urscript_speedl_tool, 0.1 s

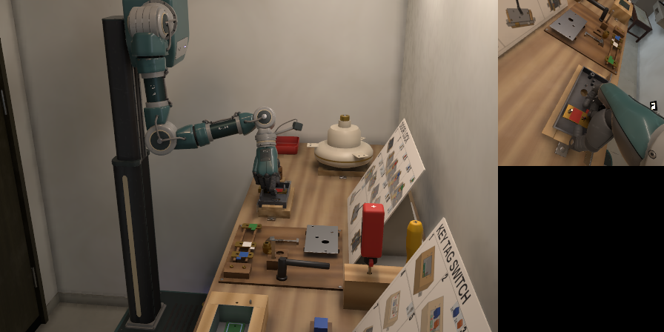R 72 666 1586, 19 97 18, -18 21 -96, 23, tips 17 20 106, 16 73 108, 6 44 74, -10 41 64, -22 39 58. Base. Camera 693, -1 35 94, 100 2 0

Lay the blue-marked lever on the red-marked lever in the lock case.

speedl(in_tool([0.013, 0.028, -0.118, -0.14, 0.14, 0.04]), a=5)
rq_move(193)
set_thumb([0.000, 0.000, 0.000])
set_index([0.000, 0.000, 0.000])
set_middle([0.000, 0.000, 0.000])
set_ring([0.000, 0.000, 0.000])
set_little([0.000, 0.000, 0.000])
set_base([0.000, 0.000, 0.00])
